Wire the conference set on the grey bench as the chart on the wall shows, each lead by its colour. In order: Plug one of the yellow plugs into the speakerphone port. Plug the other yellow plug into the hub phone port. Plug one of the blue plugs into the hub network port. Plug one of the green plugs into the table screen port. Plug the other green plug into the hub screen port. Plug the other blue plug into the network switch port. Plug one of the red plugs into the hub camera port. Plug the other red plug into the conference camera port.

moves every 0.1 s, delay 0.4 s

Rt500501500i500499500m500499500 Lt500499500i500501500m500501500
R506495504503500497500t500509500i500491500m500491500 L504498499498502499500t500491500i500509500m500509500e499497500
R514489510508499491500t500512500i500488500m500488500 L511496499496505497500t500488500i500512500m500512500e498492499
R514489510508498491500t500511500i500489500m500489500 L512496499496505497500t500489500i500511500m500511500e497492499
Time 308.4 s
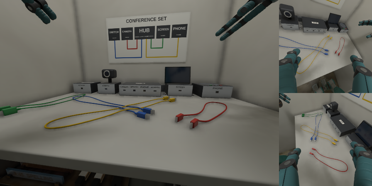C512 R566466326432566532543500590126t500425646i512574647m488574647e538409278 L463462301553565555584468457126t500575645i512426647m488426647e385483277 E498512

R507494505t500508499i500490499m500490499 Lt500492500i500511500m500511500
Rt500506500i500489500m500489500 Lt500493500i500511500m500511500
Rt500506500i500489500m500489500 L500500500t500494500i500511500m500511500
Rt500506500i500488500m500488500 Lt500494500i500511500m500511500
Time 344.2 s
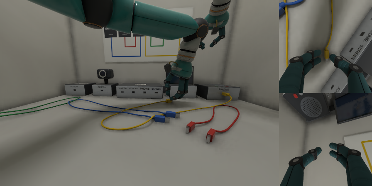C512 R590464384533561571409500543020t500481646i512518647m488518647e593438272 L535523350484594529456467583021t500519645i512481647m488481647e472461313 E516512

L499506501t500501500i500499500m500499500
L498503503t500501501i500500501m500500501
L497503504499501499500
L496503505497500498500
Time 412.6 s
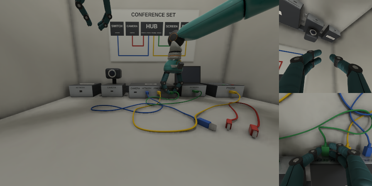C512 R540523367498600501400498491017t500482645i512517647m488516646e591447314 L459456348464571560414500449020t500519646i512482647m488482647e421430269 E480512

R499474499501500500500t500502500i500497500m500498500e500488496 L515542473494501496500
R488477500505499501500t500504499i500496499m500496499 L515541473494500497500
R476482499509499501500t500501501i500497500m500497500 L514541473494500497500
R464482498511499501500t500502500i500497500m500497500 L513538475494500497500e502515506
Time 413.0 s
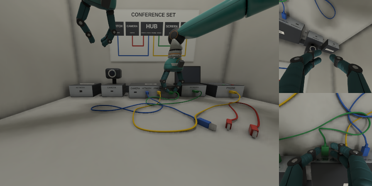C512 R540520366498600501400498490025t500479645i512521647m488520646e592446313 L465474336468578554414500449020t500519646i512482647m488482647e418436271 E480512

R456478498512499502500t500509497i500492498m500493498 L512534478494501497500e502513505
R453476499512499502500t500501500i500499500m500499500 L510530481495500497500
R453476499512499502500i500502501m500502501e475485504 L508525484496500497500
R452476499512499502500t500496502e473483503 L505514491497500498500
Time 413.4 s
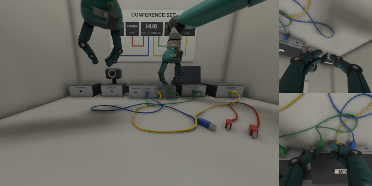C512 R535511365496600508401497489021t500480644i512519646m488518646e591442312 L472492324472583548414500449020t500519646i512482647m488482647e417444273 E480512

R452477498512499502500e470485503
R453477498512499501500
R454477498512499501500
R453476499513499502500
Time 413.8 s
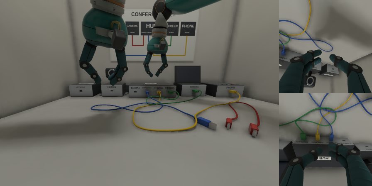C512 R515500365494597525401497487016t500483644i512516646m488516646e583436313 L476505316476588542414500449020t500519646i512482647m488482647e417449275 E480512

R453477499512499502500
R452477498512499502500e462488496
R453477499512499501500e460487493 L500500500
R453477499513499501500e458489491
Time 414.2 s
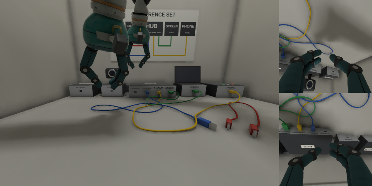C512 R494490365491590542401497485020t500481645i512518647m488518647e569430314 L477506315476588540414500449020t500519646i512482647m488482647e417450276 E480512

R454479499512499501500
R457479499512499502500
R461480499512499502500
R466484499512500501500
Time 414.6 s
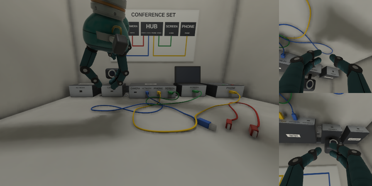C512 R473479365489581558401498483020t500481645i512518647m488518647e552426312 L477507315476588540414500449020t500519646i512482647m488482647e418450275 E480512

R472487499510500501500
R484493499506500501500
R495497500
hold
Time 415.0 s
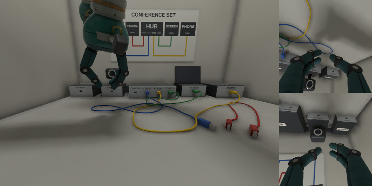C512 R454470365486569571402499482020t500481645i512518647m488518647e535424308 L477507315476588540414500449020t500519646i512482647m488482647e418450276 E480512

hold
B500500499
B500498493
B500494482
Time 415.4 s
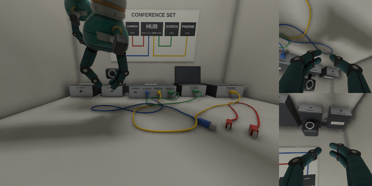C512 R447466364486562577402500482020t500481645i512518647m488518647e528424305 L477507315476588540414500449020t500519646i512482647m488482647e418450276 E480512

B499489469
B499484458
B498480447
B498477438
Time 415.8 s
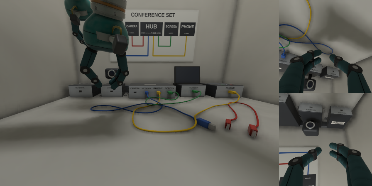C512 R447466364486562577402500482020t500481645i512518647m488518647e528424306 L477507315476588540414500449020t500519646i512482647m488482647e418450276 E480512

B498476431
B498474426
B497473423
B497473424
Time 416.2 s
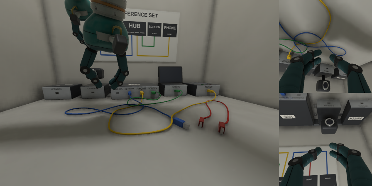C512 R447466364486562577402500482020t500481645i512518647m488518647e528424306 L477507315476588540414500449020t500519646i512482647m488482647e418450276 E480512

B497474426
B497475430
B498478437
B499481446
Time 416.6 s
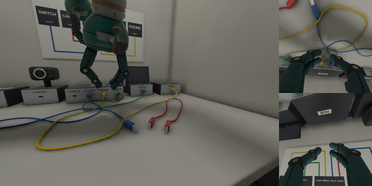C512 R447466365486562577402500482020t500481645i512518647m488518647e528424305 L477507315476588540414500449020t500519646i512482647m488482647e418450275 E480512

B499484455
B499488466
B499493479
hold
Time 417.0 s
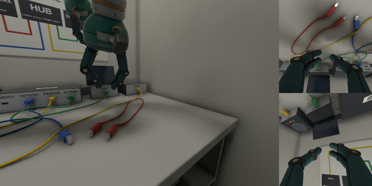C512 R447466365486562577402500482020t500481645i512518647m488518647e528424305 L477507315476588540414500449020t500519646i512482647m488482647e417450275 E480512

hold
hold
hold
hold
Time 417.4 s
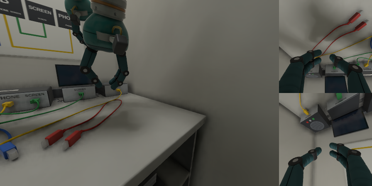C512 R447466364485562577402500482020t500481645i512518647m488518647e528424305 L477507315476588540414500449020t500519646i512482647m488482647e417450275 E480512

hold
hold
hold
E508500
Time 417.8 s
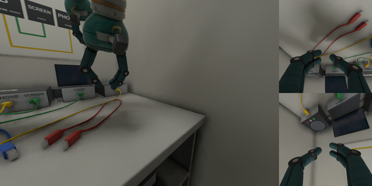C512 R447466364486562577402500482020t500481645i512518647m488518647e528424306 L477507315476588540414500449020t500519646i512482647m488482647e418450276 E480512

E530500
E562500
E596500
E622500
E637500
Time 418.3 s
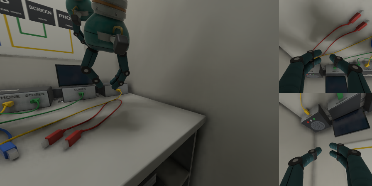C512 R449466365487562577401500484020t500481645i512518647m488518647e529424305 L478507315477588541413500451020t500519646i512482647m488482647e418450277 E481512

E639500
E625500
E599500
E563500
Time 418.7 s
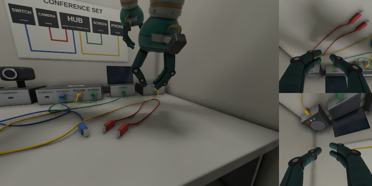C512 R508466374519562576403500524020t500481645i512518647m488518647e558424287 L515507317495588547401500489020t500519646i512482647m488482647e445450305 E504512

hold
hold
hold
hold
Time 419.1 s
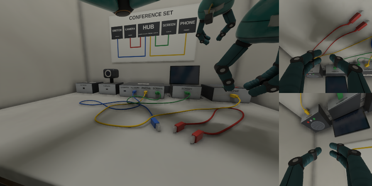C512 R580466351554562557428500569020t500481645i512518647m488518647e580424251 L557507298519588543408500540020t500519646i512482647m488482647e491450323 E534512

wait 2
L488501503495495500500t500501500i500499500m500499500
L475503506489489500500
L463505509487487500500
L455506510488487501500
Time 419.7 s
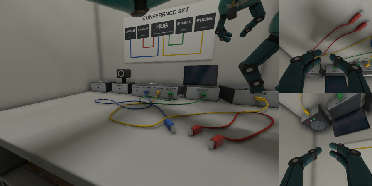C512 R588466345558562553433500574020t500481645i512518647m488518647e581424245 L562507293522588542411500546020t500519646i512482647m488482647e497450323 E538512

L452506510488486501500
L452506510488486502500
L453507510489486503500e452505516
L455509510489486503500e451504512
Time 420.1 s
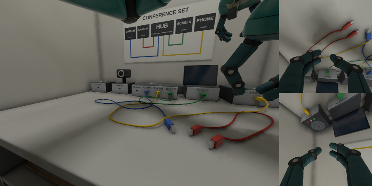C512 R588466345558562553433500574020t500481645i512518647m488518647e581424245 L553508295517593533406505534022t500520646i512481647m488481647e489452329 E538512

L460511509489486504500e454505509
L467514507489486504500
L481518505490487504500
L493518503492489504500
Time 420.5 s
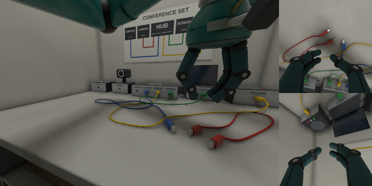C512 R588466345558562553433500574020t500481645i512518647m488518647e581424245 L532511299510598519401508513022t500520646i512481647m488481647e469456337 E538512

L498512501496493503500
L500504500
L500501500
hold
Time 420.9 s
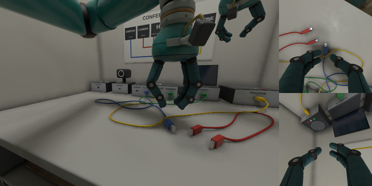C512 R588466345558562553433500574020t500481645i512518647m488518647e581424245 L518517302503600504400503492022t500520646i512481647m488481647e453459340 E538512

L500501500t500499499i500502499m500502499
L501507501t500499500i500501500m500501500
L502513502500499500500i500501500m500501500
L502514502
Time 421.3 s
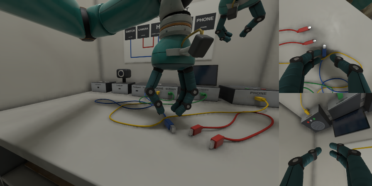C512 R588466345558562553433500574020t500481645i512518647m488518647e581424245 L517520302500600500401500486022t500520646i512481647m488481647e452461340 E538512

L502511501
L501510500
L501510500
hold
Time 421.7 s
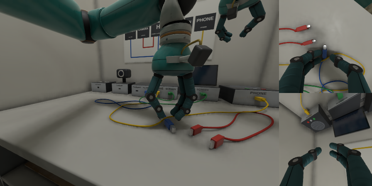C512 R588466345558562553433500574020t500481645i512518647m488518647e581424245 L518524303500600500401500485020t500519645i512482647m488482647e453463340 E538512

L500502500
hold
Lt500495500i500506500m500505500
hold
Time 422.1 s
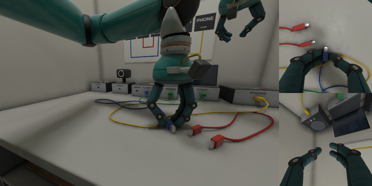C512 R588466345558562553433500574020t500481645i512518647m488518647e581424245 L518528303500600500401500485020t500519646i512482647m488482647e453465340 E538512

Lt500495500i500506500m500506500
Lt500495500i500506500m500506500
Lt500499500i500506500m500501500
Lt500492497i500507497m500507497
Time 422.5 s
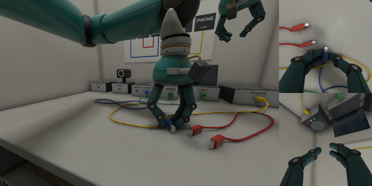C512 R588466345558562553433500574020t500481645i512518647m488518647e581424245 L518528303500600500401500485016t500517646i512484647m488484647e453466340 E538512

Lt500484493i500513494m500513494
Lt500478490i500516492m500517493
Lt500479490
L500498500
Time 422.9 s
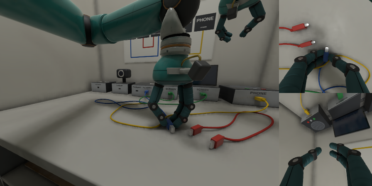C512 R588466345558562553433500574020t500481645i512518647m488518647e581424245 L518528303500600500401500485010t500515646i512489648m488487648e453466340 E538512

L500494500
L500490500
L500486500
L500482500
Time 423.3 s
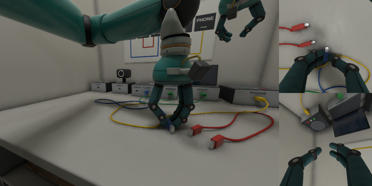C512 R588466345558562553433500574020t500481645i512518647m488518647e581424245 L518528303500600500401500485007t500513646i512490647m488488647e453466340 E538512

L500484500
hold
hold
hold
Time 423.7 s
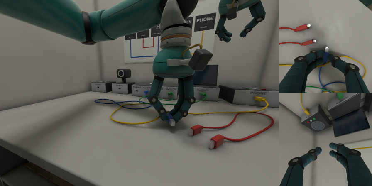C512 R588466345558562553433500574020t500481645i512518647m488518647e581424245 L518523303500600501401500485007t500513646i512490647m488488647e453464340 E538512

L492497504499507500500
L483493509499515500500
L475491514500518500500e468489497
L469492517500518501500
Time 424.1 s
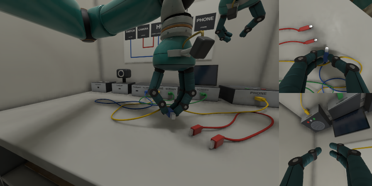C512 R588466345558562553433500574020t500481645i512518647m488518647e581424245 L518520303500600500401500485007t500513646i512490647m488488647e453462340 E538512

L467494519500518501500
L467496519500518500500
L467497519500518500500
L467498519500519501500
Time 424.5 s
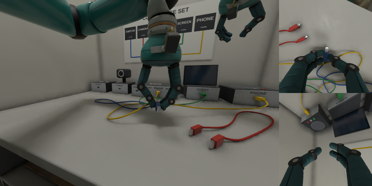C512 R588466345558562553433500574020t500481645i512518647m488518647e581424245 L510517307500600500400500506007t500513646i512490647m488488647e444459339 E538512

L467499520500519501500
L466499521500518501500
L467499520500518501500
L468500519500518500500
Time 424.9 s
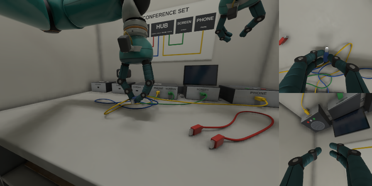C512 R588466345558562553433500574020t500481645i512518647m488518647e581424245 L496516315501600500405501532007t500513646i512490647m488488647e425456335 E538512

L467500520500518500500
L467499520500518501500
L467500520500519501500
L467500519500519500500
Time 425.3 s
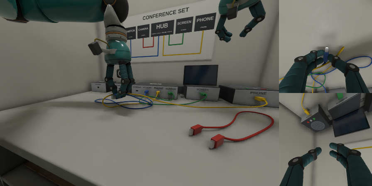C512 R588466345558562553433500574020t500481645i512518647m488518647e581424245 L481515324500600500418500557007t500513646i512490647m488488647e408452326 E538512

L469500518500519500500
L473500516500518501500
L477499515500517500500
L480499512500515500500
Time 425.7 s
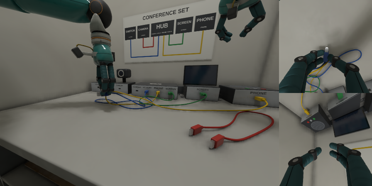C512 R588466345558562553433500574020t500481645i512518647m488518647e581424245 L467516333500600500436500577007t500513646i512490647m488488647e397447315 E538512

L488500506500509500500
hold
L500500501
hold
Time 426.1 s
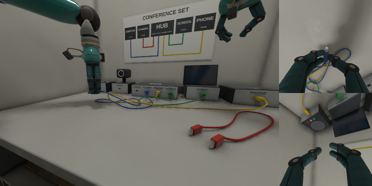C512 R588466345558562553433500574020t500481645i512518647m488518647e581424245 L456515339500600500458500591007t500513646i512490647m488488647e391443306 E538512

hold
L490500505500508500500e496502496
L480501510500516500500
L470502515500519500500
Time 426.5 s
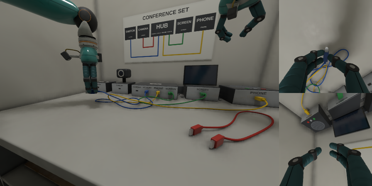C512 R588466345558562553433500574020t500481645i512518647m488518647e581424245 L454515341500600500462500593007t500513646i512490647m488488647e390442304 E538512

L464503518500519500500
L462503520500519500500
L464506519500518501500
L470513515500519501500
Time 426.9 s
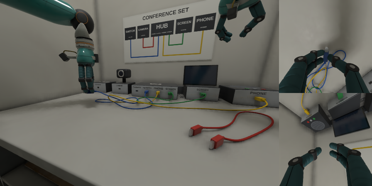C512 R588466345558562553433500574020t500481645i512518647m488518647e581424245 L448516344500600500477500597007t500513646i512490647m488488647e388442302 E538512

L480519511500519500500
L490521505500517500500
L497519501500515501500
L500514500500509501500
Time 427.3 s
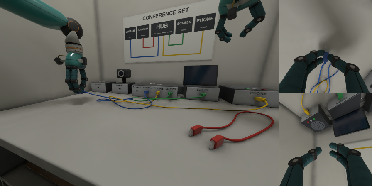C512 R588466345558562553433500574020t500481645i512518647m488518647e581424245 L433518352500600500504500600007t500513646i512490647m488488647e386440297 E538512

L500509500500503500500t500484493i500512495m500512495
Lt500495498i500504499m500504499
Lt500501500i500499500m500499500
Lt500502500i500498500m500498500
